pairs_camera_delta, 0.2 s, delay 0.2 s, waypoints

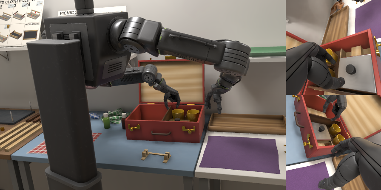R 308 61 1374, 8 95 29, -41 -24 88, 66, tips 13 0 104, 20 79 105, 5 78 106, -8 34 55, -18 33 50. L 144 55 1532, 9 95 28, -95 17 -26, 22, tips 13 -15 105, 13 -63 105, 5 -37 61, -8 -34 55, -18 -33 49. Base. Camera 1468, -8 -95 -29

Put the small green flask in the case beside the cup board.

R: position x=+0 y=+0 z=+0 rotation rx=-0.1 ry=+0.8 rz=+0.0 grip=-1 thumb thumb_x=+0 thumb_y=+0 thumb_z=+0 index index_x=+0 index_y=+1 index_z=+0 middle middle_x=+0 middle_y=+1 middle_z=+0 ring ring_x=+0 ring_y=+0 ring_z=-1 little little_x=+0 little_y=+0 little_z=+0 | L: position x=-95 y=-14 z=+37 rotation rx=-4.0 ry=-6.2 rz=-3.4 grip=+6 thumb thumb_x=+0 thumb_y=+4 thumb_z=+0 index index_x=-1 index_y=-5 index_z=+0 middle middle_x=+0 middle_y=+0 middle_z=+0 ring ring_x=+0 ring_y=+1 ring_z=+1 little little_x=+0 little_y=+0 little_z=+1 | base forward=+0 left=+0 turn_left=+0.0
